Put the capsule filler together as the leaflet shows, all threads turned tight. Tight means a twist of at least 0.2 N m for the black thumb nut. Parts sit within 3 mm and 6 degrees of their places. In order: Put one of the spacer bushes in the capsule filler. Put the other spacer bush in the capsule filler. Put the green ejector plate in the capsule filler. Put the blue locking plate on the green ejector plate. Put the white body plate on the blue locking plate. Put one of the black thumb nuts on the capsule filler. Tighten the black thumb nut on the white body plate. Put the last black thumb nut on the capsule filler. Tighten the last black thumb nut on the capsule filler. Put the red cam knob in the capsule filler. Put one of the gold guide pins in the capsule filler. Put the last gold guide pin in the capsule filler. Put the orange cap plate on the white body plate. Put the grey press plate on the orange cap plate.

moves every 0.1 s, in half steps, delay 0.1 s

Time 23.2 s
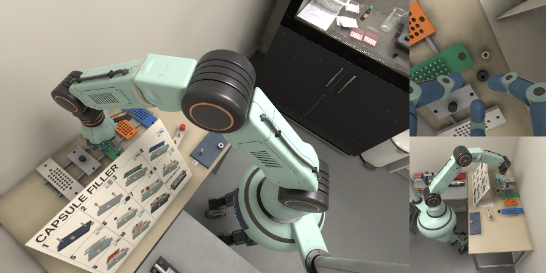C561 R441665326506600495495495400023t500475645i515508644m485508644e511564305

R511570491500504500500t500496502i508505504m492504504
R511566491500504500500t500495504i512507506m488507506
R511560491m487508506
R511550491i507504503
R506528495
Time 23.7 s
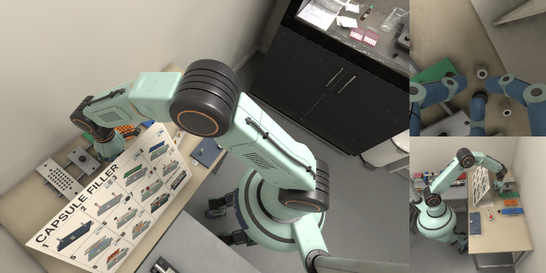C561 R444683323507600495491496400025t500478646i517510646m483510646e507570305

hold
hold
hold
R500506497
R499514494
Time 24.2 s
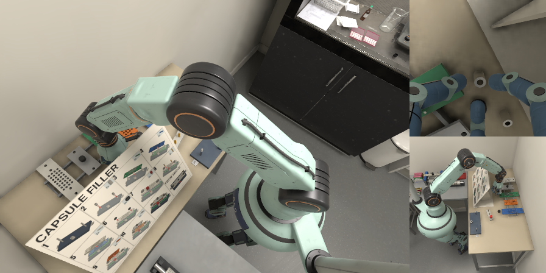C561 R445687323507600495491496400030t500477647i520511647m480511646e506571305

R498526493
R499532494
R501530496
R501520498
R500510500
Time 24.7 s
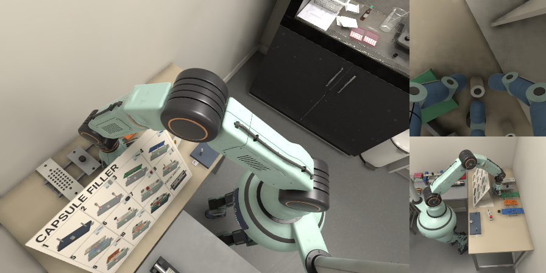C561 R445694321507600495491496400030t500477647i520511647m480511646e503574305

hold
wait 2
Rt500506499i495497500m504498500
hold
Rt500506500m504498500
Rt500504500i495497500m504498500
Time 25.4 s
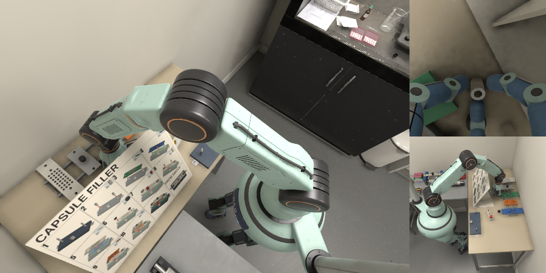C561 R445695321507600495491496400023t500481646i517509647m482510647e503575305

Rt500504500i495497500m504498500
Rt500505500i495497500m504498500
Rt500505500m504497500
Rt500501500i498499499m501499500
Rt500503498i494496496m505497497
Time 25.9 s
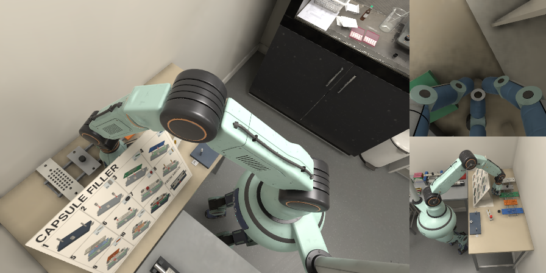C561 R445694321507600495491496400012t500487647i512507648m487508647e503575305

Rt500506496i489493494m509495495
Rt500509495i488492493m511494494
Rt500508496i490494494m509495495
R500496500i491494495
R500492500
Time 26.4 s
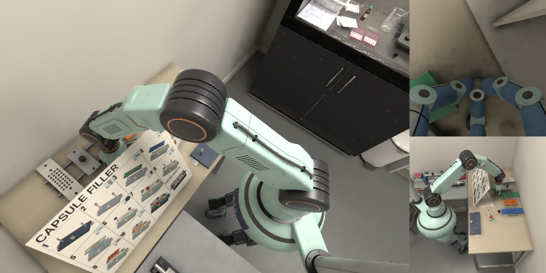C561 R445695321507600495491496400010t500487646i510507647m488507646e503575305

R500478503t500506497i493494496m506496497
R499456504
R500434517
R502420538t500507497
R503426567
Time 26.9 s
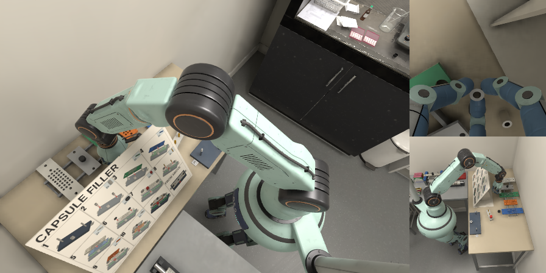C561 R445685323507600495491496400011t500486647i511506647m488507646e506570305

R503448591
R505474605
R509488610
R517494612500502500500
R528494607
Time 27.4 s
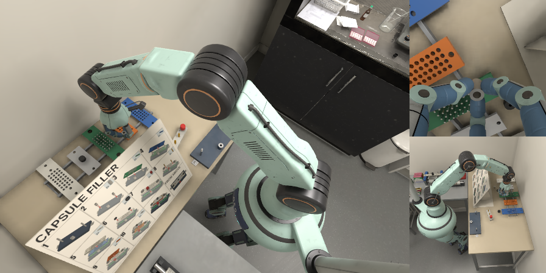C561 R447673347507600495491495401011t500486647i511506647m488507646e510569316

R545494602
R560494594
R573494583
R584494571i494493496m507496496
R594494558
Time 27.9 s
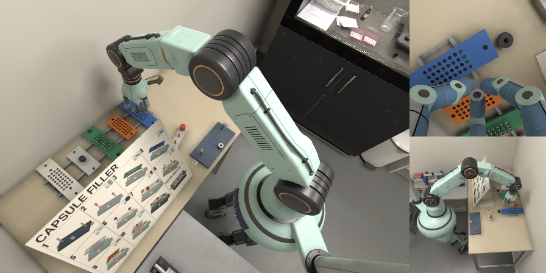C561 R460671374506600494490495401010t500486647i510506647m488507646e516570329

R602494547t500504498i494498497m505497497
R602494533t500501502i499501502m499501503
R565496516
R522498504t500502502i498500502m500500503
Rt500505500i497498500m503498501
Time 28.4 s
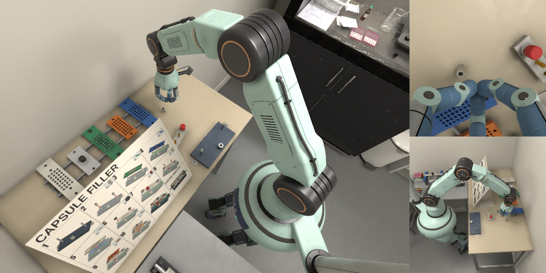C561 R484670385506600494490495401002t500491646i507504646m491505646e528561333

R498500499500500500500m504497500
R500500500t500502499m502499499
R498512503502500501500t500499499i500499499m500500499
R490528507503500502500t500492499i506503499m494504499
R479550512504500505500t500487499i512507499m489506499
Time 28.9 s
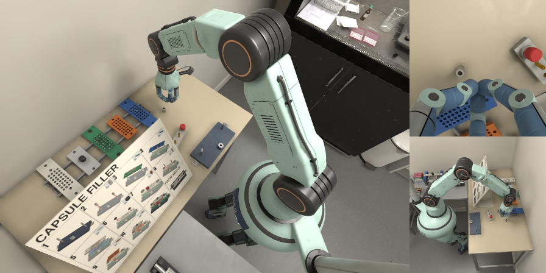C561 R484671385506600495490496401001t500492648i507504648m492505647e528562333

R470570518506498509500t500487500i512507500m489506500
R473570517507498508500
R481552513505500506500t500496500
R490528507i502501500m498501500
R496510502
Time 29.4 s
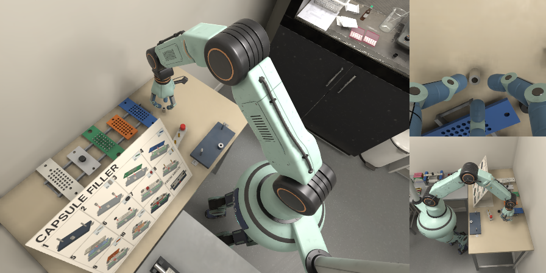C561 R478686389500600499491499400028t500477647i519511647m481511647e523571338

hold
hold
R500514500
R500526500
R500532500
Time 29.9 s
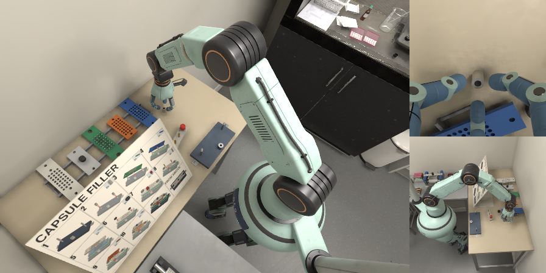C561 R477690389500600500491500400030t500477647i520511647m480511647e522572339

R500530500
R500518500
hold
hold
Rt500505500i495497500m505497500
hold
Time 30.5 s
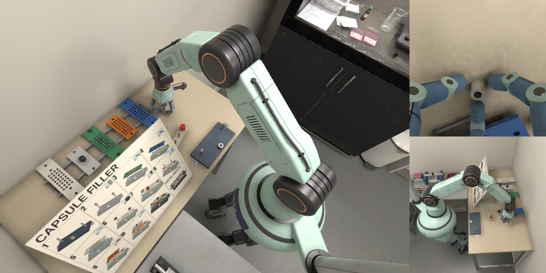C561 R477694389500600500491500400030t500477647i520511647m480511647e520575340

Rt500505500i495497500m505497500
Rt500505500i495497500m505497500
Rt500505500i495497500m505497500
Rt500505500i495497500m505497500
Rt500505500m503498500
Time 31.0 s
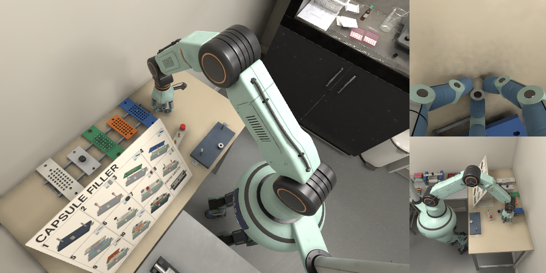C561 R477694389500600500491500400013t500485647i513507647m487507647e520575340

Rt500503498i495497497m505498497
Rt500506496i491495494m509495494
Rt500509495i487493492m513493492
Ri488494493m512493493
R500494500t500508496
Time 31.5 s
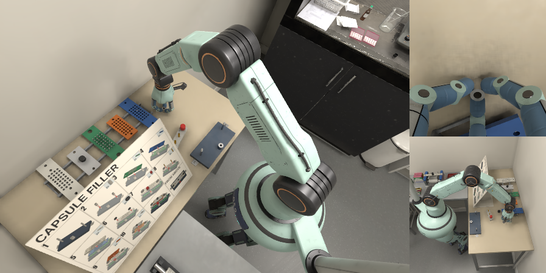C561 R477694389500600500491500400010t500487646i511506647m488507647e520575340

R501488498
R511480495
R527474490
R553466485
R575464478
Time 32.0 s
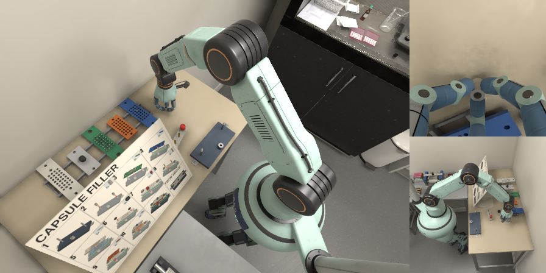C561 R481690388499600500491500400010t500487646i511506646m488507647e523571339

R588464475
R592466473
R593466471500502497500
R591466470
R592468473
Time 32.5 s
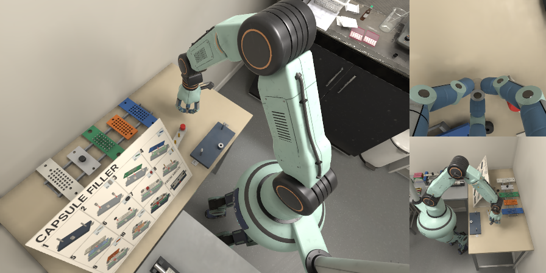C561 R506680381499600500490500400010t500487646i511506646m488507647e536555332

R594470472
R592472473
R593474471
R592480473i488496494
R586486474
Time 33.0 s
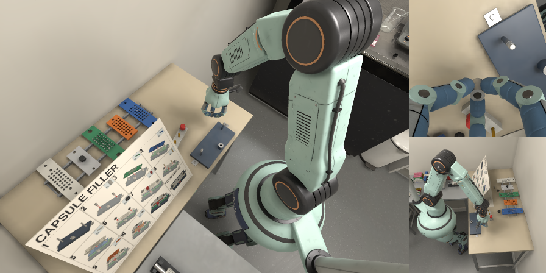C561 R531673373499600500490500400010t500487646i511506646m488507647e550544323

R566500481500502497500
R541512488
R519512494
hold
R502500501500500500500
